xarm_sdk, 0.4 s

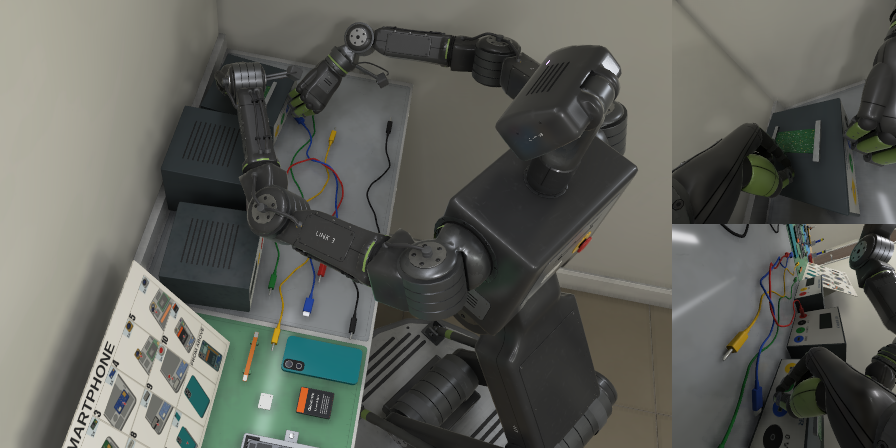R 613 -54 43, 51 31 -80, -47 88 3, 0, tips 16 40 124, 17 51 126, 6 43 71, -10 40 63, -21 39 57. L 677 47 96, 4 -4 -100, -89 45 -6, 0, tips 17 -41 123, 16 -56 125, 6 -44 75, -10 -40 66, -21 -39 59. Base. Camera -184 754 1345, 33 -43 -84, -70 -71 8
right.set_servo_cartesian([613.5, -53.7, 42.5, 177.5, 36.8, -153.2])
right.set_gripper_position(0)
right.move_thumb(15.6, 40.3, 124.5)
right.move_index(16.6, 51.4, 125.6)
right.move_middle(6.3, 43.3, 70.9)
right.move_ring(-9.8, 39.8, 63.1)
right.move_little(-21.4, 39.1, 56.9)
left.set_servo_cartesian([677.4, 46.9, 95.7, -176.7, -1.0, -117.2])
left.set_gripper_position(0)
left.move_thumb(16.9, -40.6, 123.0)
left.move_index(16.2, -56.0, 124.9)
left.move_middle(6.2, -43.7, 74.9)
left.move_ring(-9.6, -39.8, 66.1)
left.move_little(-21.3, -38.8, 59.2)
base.move(0.0, 0.0, 0.0)

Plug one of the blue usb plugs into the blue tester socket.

right.set_servo_cartesian([614.1, -54.0, 41.3, 177.4, 36.7, -153.2])
right.set_gripper_position(73)
right.move_thumb(15.6, 30.2, 124.5)
right.move_index(14.9, 64.2, 125.7)
right.move_middle(6.3, 43.6, 74.0)
right.move_ring(-9.8, 39.8, 64.1)
right.move_little(-21.4, 39.1, 58.8)
left.set_servo_cartesian([674.9, 48.4, 71.3, -177.6, -0.8, -116.8])
left.move_thumb(17.6, -58.8, 114.9)
left.move_index(20.2, -35.6, 115.8)
left.move_middle(6.2, -43.7, 71.8)
left.move_ring(-9.6, -39.8, 63.1)
left.move_little(-20.3, -38.8, 56.1)
